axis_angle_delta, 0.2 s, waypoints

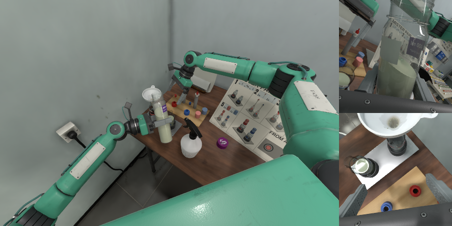R 664 -228 143, -6 45 -89, 99 12 0, 110. L 497 -135 186, 3 -100 0, -88 -2 48, 55. Base. Head -18 49. Camera 129 -26 667, 62 -20 -76, -31 -95 0

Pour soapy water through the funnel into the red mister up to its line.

right position: 0.0 0.0 0.0
left position: 1.1 0.1 -0.1; rotation: -0.02 1.00 0.00 7.5; gripper: 4.5
base: 0.0 0.0 0.0
